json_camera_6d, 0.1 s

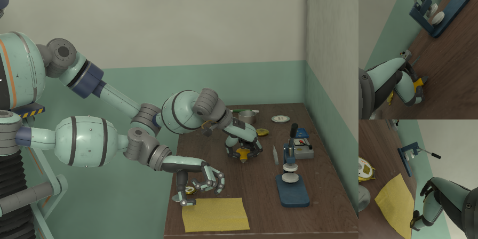R 65 193 1285, 38 88 -27, 91 -40 -3, 29, tips 16 17 107, 16 78 108, 6 43 74, -10 40 66. L 189 111 1592, 7 77 63, -100 3 8, 9, tips 18 -30 107, 18 -62 108, 7 -45 63, -10 -42 56. Camera 680, -6 -93 -35
{"right": {"position": [0.065, 0.193, 1.285], "rotation": [0.134, 0.238, 0.962, 0.915, -0.403, -0.028], "gripper": 0.029, "thumb": [0.016, 0.017, 0.107], "index": [0.016, 0.078, 0.108], "middle": [0.006, 0.043, 0.074], "ring": [-0.010, 0.040, 0.066]}, "left": {"position": [0.189, 0.111, 1.592], "rotation": [-0.045, 0.633, -0.773, -0.996, 0.028, 0.082], "gripper": 0.009, "thumb": [0.018, -0.030, 0.107], "index": [0.018, -0.062, 0.108], "middle": [0.007, -0.045, 0.063], "ring": [-0.010, -0.042, 0.056]}}

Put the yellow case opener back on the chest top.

{"right": {"position": [0.065, 0.193, 1.285], "rotation": [0.134, 0.238, 0.962, 0.915, -0.403, -0.028], "gripper": 0.029, "thumb": [0.016, 0.017, 0.107], "index": [0.016, 0.078, 0.108], "middle": [0.006, 0.044, 0.074], "ring": [-0.010, 0.040, 0.065]}, "left": {"position": [0.189, 0.113, 1.593], "rotation": [-0.046, 0.633, -0.773, -0.996, 0.028, 0.082], "gripper": 0.000, "thumb": [0.018, -0.038, 0.103], "index": [0.019, -0.051, 0.103], "middle": [0.007, -0.045, 0.063], "ring": [-0.010, -0.041, 0.056]}}
